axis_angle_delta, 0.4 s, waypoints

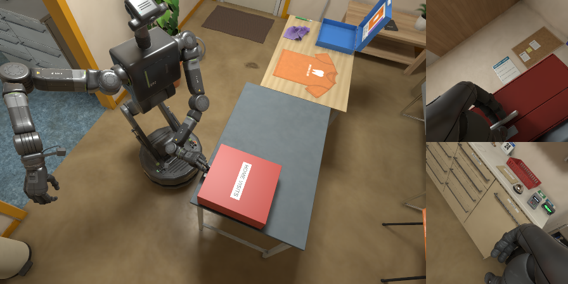R 272 -655 1062, 1 0 -100, 74 -67 0, 24, tips 15 27 124, 21 67 125, 4 66 125, -12 67 122, -28 69 109. L 517 -90 817, 86 24 -45, -43 -12 -89, 10, tips 15 -34 124, 24 -59 126, 5 -59 127, -10 -43 56, -22 -42 51. Base. Camera 892 -447 1949, -36 38 -85, 69 72 3

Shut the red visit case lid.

right position: 0.1 0.0 0.0; rotation: -0.21 -0.18 0.96 0.4; gripper: 2.4; thumb: 0.0 0.0 0.0; index: 0.0 0.1 0.0; middle: 0.0 0.0 0.0; ring: -0.1 0.0 0.0; little: 0.1 0.0 0.0
left rotation: -0.15 0.98 0.10 0.8; gripper: 3.1; thumb: 0.0 1.2 0.0; index: -0.1 -1.3 -0.1; middle: 0.0 -1.4 -0.2; ring: 0.0 0.2 0.4; little: 0.1 0.1 0.1
base: 0.0 0.0 0.0
